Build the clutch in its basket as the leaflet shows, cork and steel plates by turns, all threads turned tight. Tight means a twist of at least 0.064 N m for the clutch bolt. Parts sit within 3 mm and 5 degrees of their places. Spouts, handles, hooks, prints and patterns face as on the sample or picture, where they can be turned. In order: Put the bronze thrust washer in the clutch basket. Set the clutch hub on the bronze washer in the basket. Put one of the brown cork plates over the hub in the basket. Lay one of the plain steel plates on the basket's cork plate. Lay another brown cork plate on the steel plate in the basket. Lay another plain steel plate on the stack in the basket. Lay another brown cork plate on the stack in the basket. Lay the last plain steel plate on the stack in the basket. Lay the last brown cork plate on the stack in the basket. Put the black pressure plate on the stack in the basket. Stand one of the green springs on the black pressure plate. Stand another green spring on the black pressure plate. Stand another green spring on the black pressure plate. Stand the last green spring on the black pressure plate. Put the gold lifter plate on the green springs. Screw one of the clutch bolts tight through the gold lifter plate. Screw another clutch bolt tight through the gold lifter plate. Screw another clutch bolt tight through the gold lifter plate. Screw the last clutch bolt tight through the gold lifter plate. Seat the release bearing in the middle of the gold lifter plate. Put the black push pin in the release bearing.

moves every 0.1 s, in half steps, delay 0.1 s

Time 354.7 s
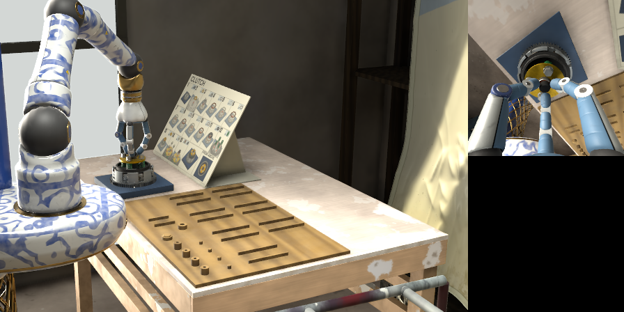C517 R429653758501600499584499446021t500479646i515508647m485508647e398548695

R499472498
R497452490i502501500m498501500
R493436477t500498501i505503500m496503500
R485428457t500492501i509506500m492506500
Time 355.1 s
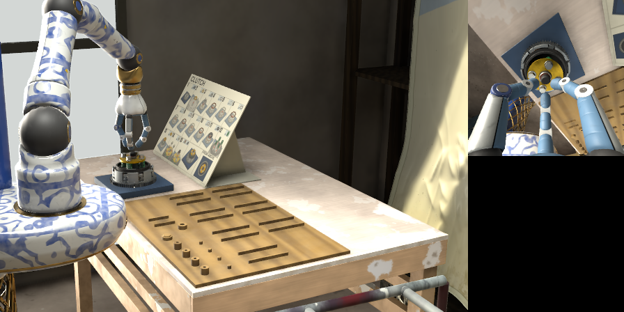C517 R428645757501600499584499446023t500479646i516509647m483509647e398545693

R477428438t500487501i513508500m488508500
R475432430500500500500t500486500i514508500m486508500
R479438435m490506500
R486456452
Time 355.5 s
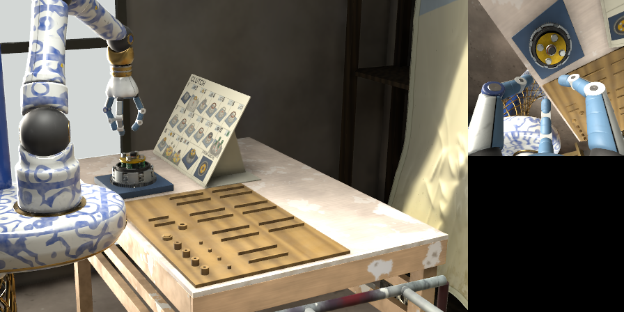C517 R424631745501600501584500447052t500465647i529517647m471517647e396534678

R491472469
R496486487
hold
R500500500
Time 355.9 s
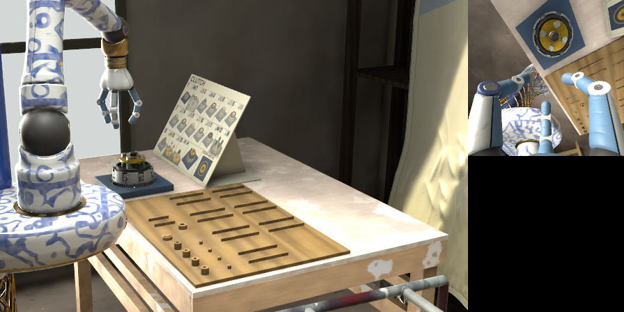C517 R422625739501600500584499447059t500462647i533519647m467519647e396529669

hold
hold
hold
hold
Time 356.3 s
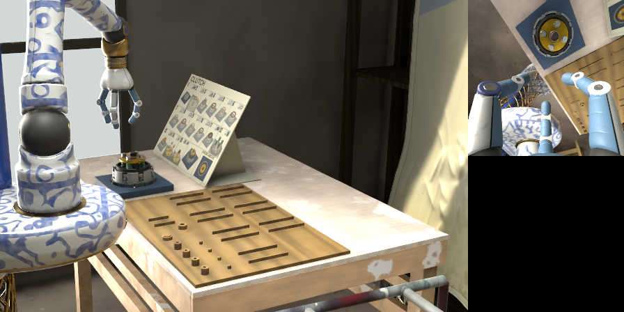C517 R422625739501600500584499446060t500462647i533519647m467519647e396529669

hold
hold
hold
hold
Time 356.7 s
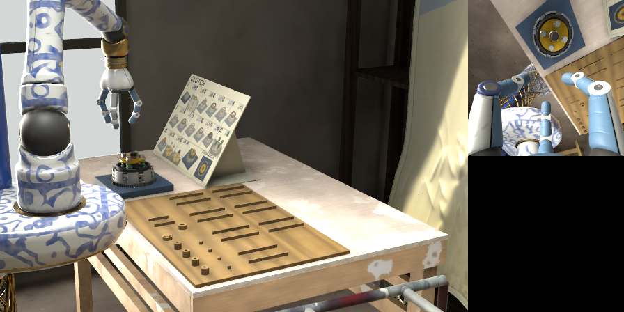C517 R422625739501600500584499446060t500462647i533519647m467519647e396529669

done
